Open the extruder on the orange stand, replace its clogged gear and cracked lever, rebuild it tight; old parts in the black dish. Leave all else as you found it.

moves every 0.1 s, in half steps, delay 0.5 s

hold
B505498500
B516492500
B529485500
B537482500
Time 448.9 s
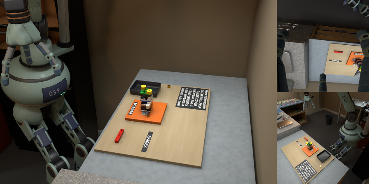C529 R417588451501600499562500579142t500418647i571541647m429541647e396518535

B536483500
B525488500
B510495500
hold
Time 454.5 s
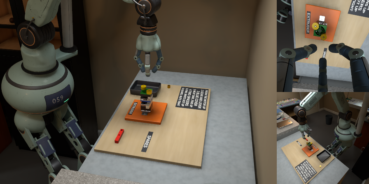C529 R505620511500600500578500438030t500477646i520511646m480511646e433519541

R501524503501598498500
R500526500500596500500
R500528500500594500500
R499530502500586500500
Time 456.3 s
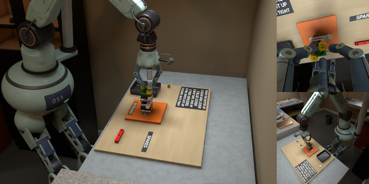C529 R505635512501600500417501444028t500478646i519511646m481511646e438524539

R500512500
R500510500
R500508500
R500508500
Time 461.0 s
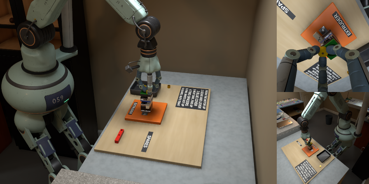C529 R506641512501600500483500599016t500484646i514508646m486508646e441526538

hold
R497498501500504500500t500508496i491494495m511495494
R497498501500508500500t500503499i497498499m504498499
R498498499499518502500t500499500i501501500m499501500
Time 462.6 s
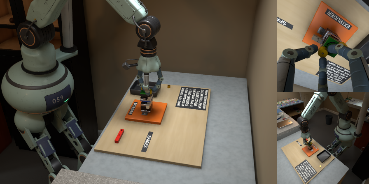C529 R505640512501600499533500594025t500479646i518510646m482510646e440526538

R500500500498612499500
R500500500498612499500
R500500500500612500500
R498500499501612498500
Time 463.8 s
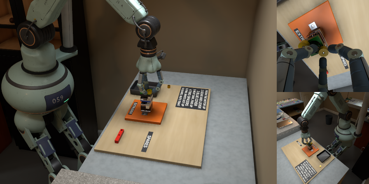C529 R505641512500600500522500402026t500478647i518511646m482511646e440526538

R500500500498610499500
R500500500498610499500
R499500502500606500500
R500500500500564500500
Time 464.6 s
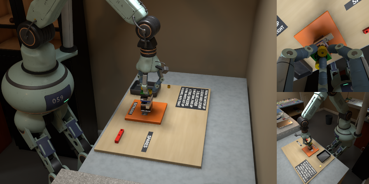C529 R505641512500600500400500491026t500478647i518511646m482511646e440526538

R500502500500492500500
R500502500500482500500t500505500i496498500m504498500
R500502500500468500500t500500499i495497500m505497500
R498500499500434500500i497498499m503498499
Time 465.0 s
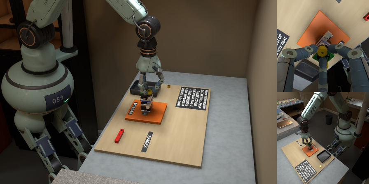C529 R505641512500600500400500510026t500478647i518511646m482511646e440526538

R498500499500402500500t500506498i495496497m506497497
R500500500500392500500t500511496i491493494m510495494
R500500500500390500500t500514494i487491492m513493492
R501500498502386501500i487490492m512493493
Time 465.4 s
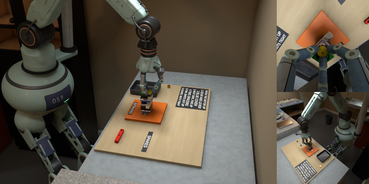C529 R505641512500600500400500503020t500482647i515509647m485509647e441526538

R501498498502388501500t500512495
R500498500500388500500
R500500500500386500500
R500498500500388500500
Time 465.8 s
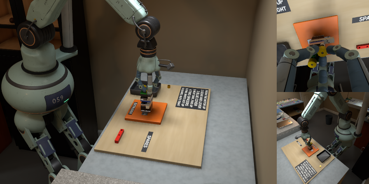C529 R505641512501600499426500433017t500482647i514509647m487508646e440526538

R500498500500388500500
R500500500502388501500i488489492
R501498503502388501500
R499498502500388500500
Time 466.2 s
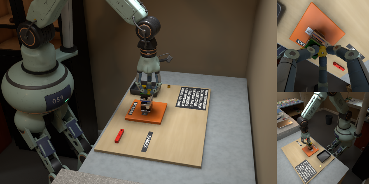C529 R505641512501600500502500400016t500483647i513509646m487508646e441526538

R499498502500386500500
R499498502500386500500
R499500502500386500500
R499498502500386500500
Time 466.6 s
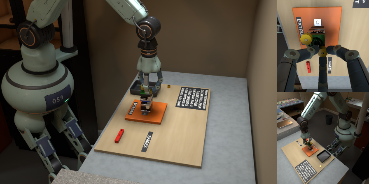C529 R506641512500600500577500436016t500483647i514509646m487508646e441526538

R499498502499388502500i489488492
R499498502500386500500
R497498501500388500500
R497498501500390500500
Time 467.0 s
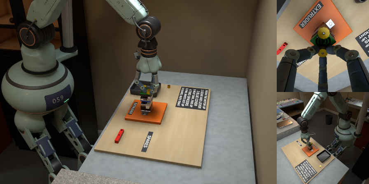C529 R506641512501600500599499516016t500483647i513509646m487508646e441526538

R497498501502388501500
R498498499502388501500
R498498499500386500500
R498498499500386500500
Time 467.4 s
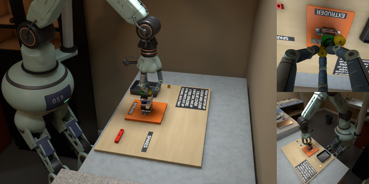C529 R506641512501600500552500585016t500483647i513508646m487508646e441526538

R498498499500394500500
R498498499500436500500
hold
hold
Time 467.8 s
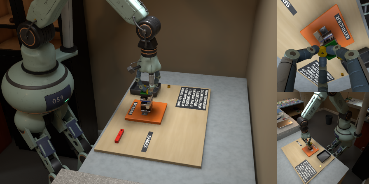C529 R506641512500600500470500596016t500483647i513508646m487508646e441526538

R500498500500500500500
Rt500509496i492492495m510495495
R500498500500504500500t500503499i497497499m503498499
R498500499500508500500t500499500i501500500m499500500
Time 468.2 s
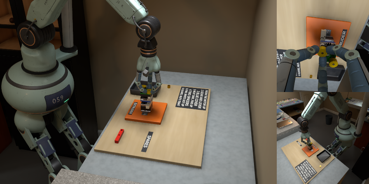C529 R505641512500600500421500561016t500483647i513508646m487508646e440526538

R498500499500518500500t500497500i503501500m497501500
R500500500500534500500t500496499i503502499m497502499
R500500500500566500500
R500500500500596500500t500499500
R500500500500608500500i501500500m498501500
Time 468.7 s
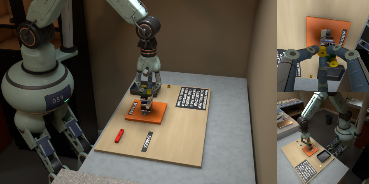C529 R505641512500600500422501562018t500482647i514509647m486508647e440526538

R500500500500610500500
R500500500500612500500i501500501
R500500500498612499500m500500501
R500500500498614499500
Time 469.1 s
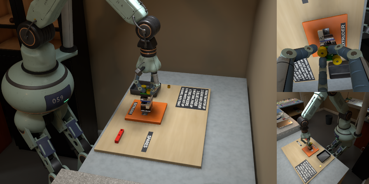C529 R505641512500600500451500587025t500478646i517510646m483510646e440526538

R500500500500612500500
R500500500500612500500
R500500500500610500500
R500500500500612500500
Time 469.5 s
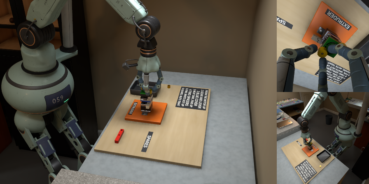C529 R505641512501600500533500594026t500478647i518511646m482511646e440526538

R500500500500612500500
R500500500501614498500
R500500500499614497500
R500500500500610500500
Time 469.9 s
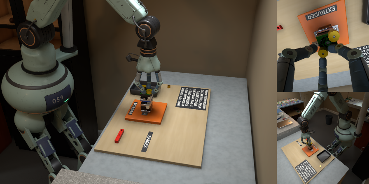C529 R505640512501600499593500537026t500478647i518511647m482510647e440526538

R500500500500614500500
R500500500500614500500
R500500500500610500500
R500500500498612499500
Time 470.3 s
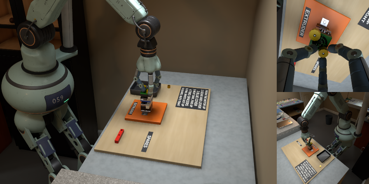C529 R505641512501600500589499454026t500478647i518511647m482510647e440526538

R500500500498612499500
R499500502501612498500
R500500500501612498500
R500500500500614500500
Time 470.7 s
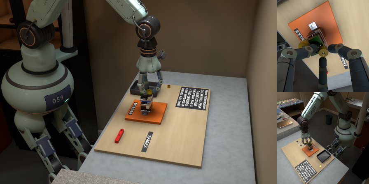C529 R505640512500600500523500403026t500478647i518511647m482510647e440526538

R500500500500612500500
R500500500500614500500
R500500500500604500500
R500500500500564500500
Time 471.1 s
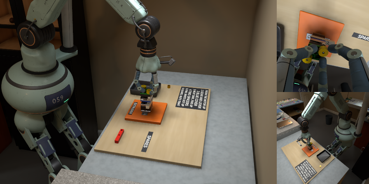C529 R505641512501600500442500419026t500478647i518511647m482510647e440526538

Rm499500500
hold
Rm498500500
Rt500506500i495497500m504497500
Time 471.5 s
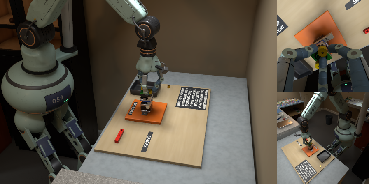C529 R505641512501600500402501481026t500478647i518511647m482510647e440526538

R500502500500498500500
R500502500500492500500t500506500i495497500
R500502500500482500500t500500499i499499499m505497500
R500500500500468500500t500504498i496497498m503498498
R500502500500434500500t500509496i491494495m508496495
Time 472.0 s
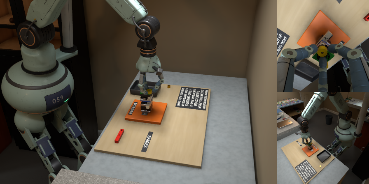C529 R505640512501600500400501509025t500479647i518510647m482510646e440526538

R500500500500404500500t500510496i489493494m510495494
R498500499500392500500t500510496i489492494
R498500499500388500500t500510495i488491493m511494494
R500500500500390500500t500512495i487491493m513493494
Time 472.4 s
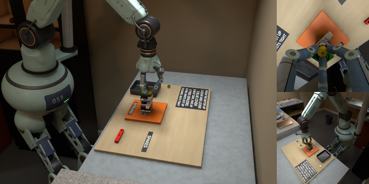C529 R505641512501600500400501498018t500482647i515509647m486508647e440526538

R500500500500386500500i486491492m513493493
R501500498500386500500
R501500498499388502500i486490492
R500500500499388502500
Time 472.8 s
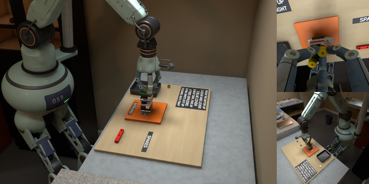C529 R505641512501600500425501433016t500483647i514509647m487507646e440526538

R500500500500386500500
R500500500500390500500
R500500500500388500500
R502500501500388500500
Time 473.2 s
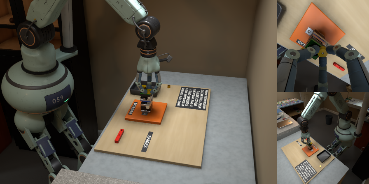C529 R506641512501600500501500400016t500483647i514509647m487507646e440526538

R502500501500390500500
R502498501499388502500
R502498501499388502500
R502500501500388500500
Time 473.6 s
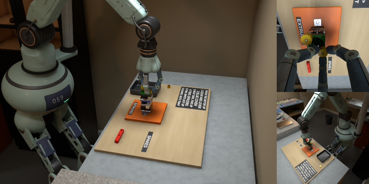C529 R506641512501600499577499436016t500484647i514509647m487508646e440526538

R499500502500388500500
R499498502500386500500
R499500502499388502500
R499500502499390502500
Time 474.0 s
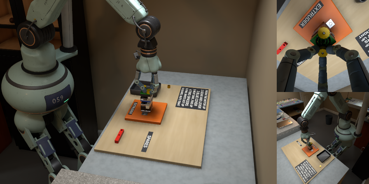C529 R506641512501600499599499516016t500483647i513508647m487507646e441526538

R499498502500388500500
R499500502500386500500
R499500502500386500500
R499498502499386502500
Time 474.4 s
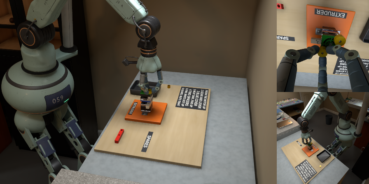C529 R506641512501600500561500579016t500483647i513508646m486507646e440526538

R498498499499394502500
R500500500502436501500t500512494i488490492m514494492
hold
R499498502500496500500
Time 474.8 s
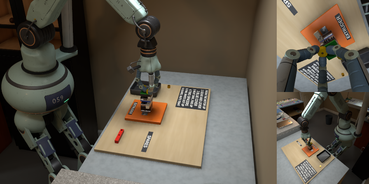C529 R506641512501600499471501596016t500483647i513508646m486507646e440526539

hold
R500500500500502500500t500509496i490493495m510495495
R498500499500504500500t500503499i496498499m503498499
R498498499500508500500t500499500i501501500m499501500
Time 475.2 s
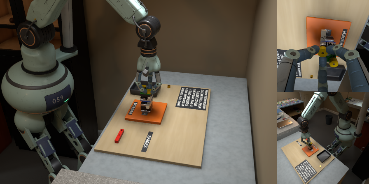C529 R506641512501600500421501561016t500483647i514508647m487508646e440526538

R500500500500518500500t500497500i503502500m497502500
R500500500500532500500t500496499i503502499m497502499
R500500500500564500500
R500500500500596500500t500499500i502501500m498501500
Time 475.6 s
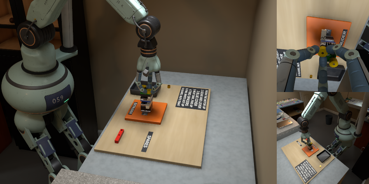C529 R506641512501600499421501562016t500483647i514508647m487508646e440526538

R500500500500610500500
R500500500500612500500m498500501
R500500500499612497500
R500500500498614499500
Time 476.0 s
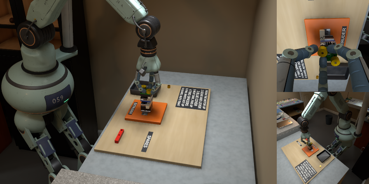C529 R505640512501600499436501577023t500479647i517509646m484510646e440526538

R500500500500614500500
R500500500501612498500i500501500
R500500500501612498500
R500500500500612500500
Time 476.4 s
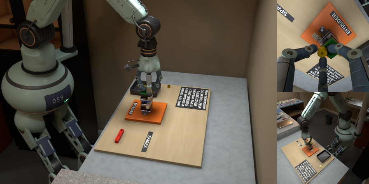C529 R505640512501600500512500599026t500479647i518510647m482510646e440526538

R500500500500614500500
R500500500500614500500
R498500499501610498500
R498500499501612498500
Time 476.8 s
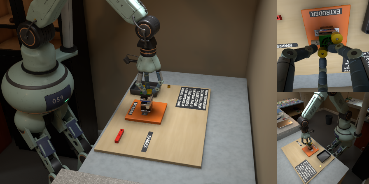C529 R505640512501600499583499556026t500479647i518510647m482510647e440526539

R500500500500614500500
R500500500500614500500
R500500500500612500500
R500500500500610500500
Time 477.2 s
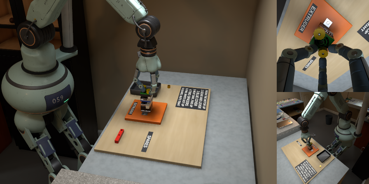C529 R505640512501600499597499474026t500479647i518511647m482510647e440526539

R500500500499612497500
R500500500499612497500
R500500500500612500500
R500500500500612500500
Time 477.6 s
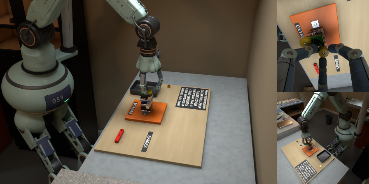C529 R505640512501600499543499410026t500479647i518511647m482510647e440526538

R500500500500612500500
R500500500501612498500
R500500500501610498500
R500500500500602500500
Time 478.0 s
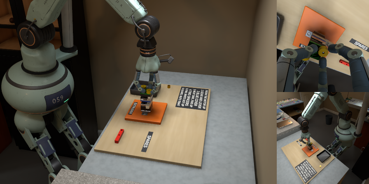C529 R505640512501600499460500408026t500479647i518511647m482510647e440525539

R500500500500564500500
R500500500500522500500
Rm499501500
hold
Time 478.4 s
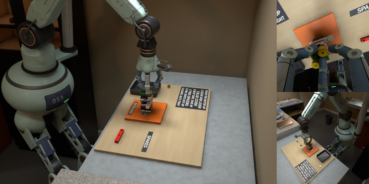C529 R505640512501600500405501470026t500479647i518511647m482510647e440526538

Rt500506500i496498500m504498500
R500500500500496500500
R500500500500492500500t500506500i496498500m504498500
R500500500500482500500t500500499i496497500m505497500
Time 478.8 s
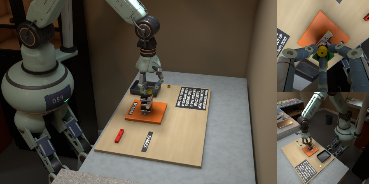C529 R505640512501600500400501509026t500479647i518511647m482510647e440526538

R497500501500468500500i498499500m501500500
R498500499499436502500t500507497i495497497m505497497
R500500500499404502500t500513495i490494494m510495494
R500500500500390500500t500516494i487492492m514493492
R498500499500388500500t500514494
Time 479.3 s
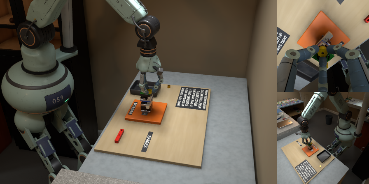C529 R505640512501600500400501504019t500482648i515509647m485509647e440526538

R498500499500386500500m512492493
R498500499500388500500t500513494
R501500498499388502500
R501500498499388502500
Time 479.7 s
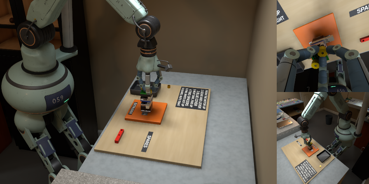C529 R505640512501600499408500460017t500483647i514508646m486508646e440526538

R500500500500386500500
R500500500500386500500
R501500498499388502500
R501500498499390502500
